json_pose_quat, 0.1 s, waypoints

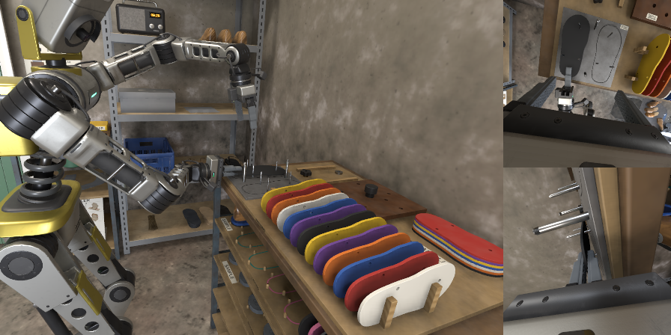R 549 133 40, 98 17 -6, -7 3 -100, 5. L 550 69 241, 21 1 -98, 7 -100 0, 110. Base. Camera 249 -863 439, 31 88 -35, 95 -31 7
{"right": {"position": [0.549, 0.133, 0.040], "rotation": [0.533, -0.548, 0.481, -0.429], "gripper": 0.005}, "left": {"position": [0.550, 0.069, 0.241], "rotation": [0.004, -0.994, -0.034, -0.104], "gripper": 0.110}, "base": [0.000, 0.000, 0.000]}

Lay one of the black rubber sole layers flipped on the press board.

{"right": {"rotation": [0.533, -0.547, 0.481, -0.430], "gripper": 0.007}, "left": {"position": [0.550, 0.068, 0.241], "rotation": [0.004, -0.995, -0.031, -0.099]}}
